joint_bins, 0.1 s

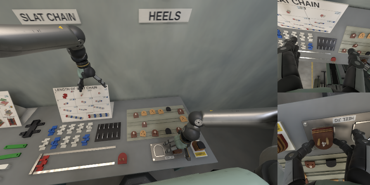R joints 76 68 -115 132 -62 -29 63, 292 -296 844, 0 1 -100, 9 100 1, 46, tips 0 -33 145, 23 78 145, 0 31 146, -23 81 144. L joints 122 21 -128 71 -75 36 -135, 640 221 1147, 0 0 -100, 0 -100 0, 126, tips 0 76 145, 23 -74 147, 0 -74 147, -23 -74 147. Torso joints 811. Base. Camera 137 -12 1542, 71 -10 -69, -14 -99 0

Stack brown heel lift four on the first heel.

128 128 128 128 128 128 128 96 128 128 128 128 128 128 128 128 128 128 128 128 128 128 128 128 128 128 128 255 128 128 128 128 128 128 128 128 128 128 128 128 128 128 128 128
